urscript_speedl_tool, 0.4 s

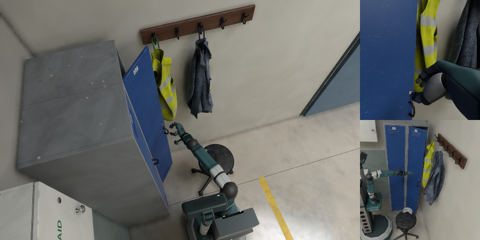R -133 1482 801, -67 69 26, 4 -32 95, 26, tips 15 26 125, 21 67 125, 4 67 125. Camera 2638, -4 86 51, 100 5 0

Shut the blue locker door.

speedl(in_tool([0.023, 0.063, 0.187, -0.10, 0.40, 0.11]), a=5)
rq_move(188)
set_thumb([0.000, 0.000, 0.000])
set_index([0.000, 0.000, 0.000])
set_middle([0.000, 0.000, 0.000])
